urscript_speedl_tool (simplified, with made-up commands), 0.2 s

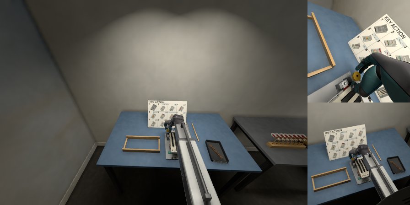R 135 756 665, 5 100 -7, -44 9 89, 35, tips 15 23 122, 23 72 123, 7 72 123, -8 31 78, -18 32 70. Base. Camera 872, 0 56 83, 100 0 0

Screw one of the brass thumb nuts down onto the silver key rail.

speedl(in_tool([0.001, 0.003, 0.003, -0.02, -0.16, -1.92]), a=5)
rq_move(160)
set_thumb([0.000, 0.000, 0.000])
set_index([0.000, 0.000, 0.000])
set_middle([0.000, 0.000, 0.000])
set_ring([0.000, 0.000, 0.000])
set_little([0.000, 0.000, 0.000])
set_base([0.000, 0.000, 0.00])
